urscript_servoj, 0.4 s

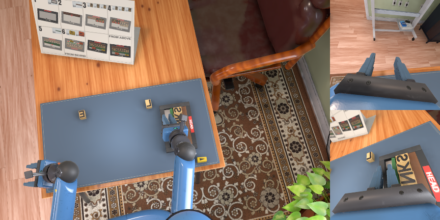R joints 18 -10 105 27 -48 162, 539 -285 790, 80 10 -59, -5 -97 -22, 16. L joints -21 -5 113 -54 -104 -101, 426 269 851, 22 75 -62, 96 -28 0, 54. Torso joints 623. Base. Camera 115 -167 2211, 31 -8 -95, -24 -97 0
servoj([0.3160, -0.1699, 1.8363, 0.4779, -0.8357, 2.8200]) # right
rq_move(210) # right
servoj([-0.3695, -0.0909, 1.9677, -0.9435, -1.8222, -1.7598]) # left
rq_move(108) # left
set_torso([0.623])
set_base([0.000, 0.000, 0.0000])

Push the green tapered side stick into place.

servoj([0.3197, -0.1680, 1.8358, 0.4803, -0.8389, 2.8168]) # right
servoj([-0.3704, -0.0907, 1.9676, -0.9440, -1.8230, -1.7596]) # left
